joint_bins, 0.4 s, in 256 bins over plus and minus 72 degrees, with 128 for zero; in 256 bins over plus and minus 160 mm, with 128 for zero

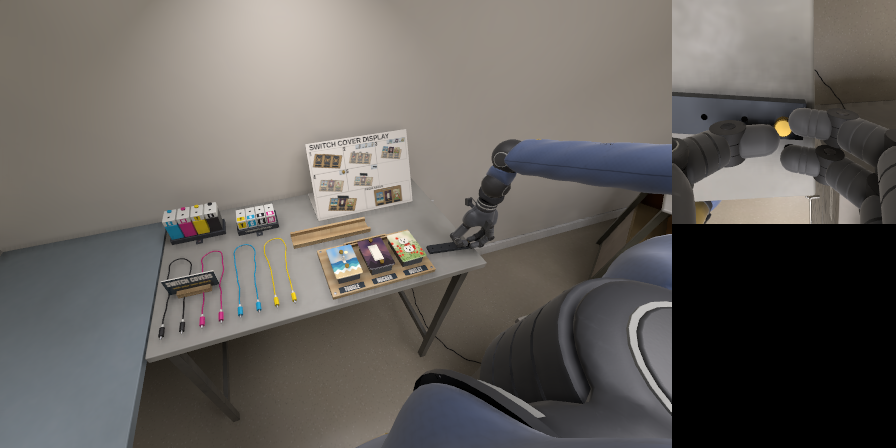R joints 99 94 -120 96 -68 -3 -157, 463 -823 877, 1 0 -100, -38 -93 0, 3, tips 0 -15 158, 15 13 161, -15 8 159. Torso joints 814. Base. Head -32 43. Camera 123 -55 1635, 62 -38 -69, -53 -85 0

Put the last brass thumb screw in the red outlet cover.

130 131 134 132 121 125 130 0 128 128 128 128 128 128 128 128 128 128 128 128 128 128 128
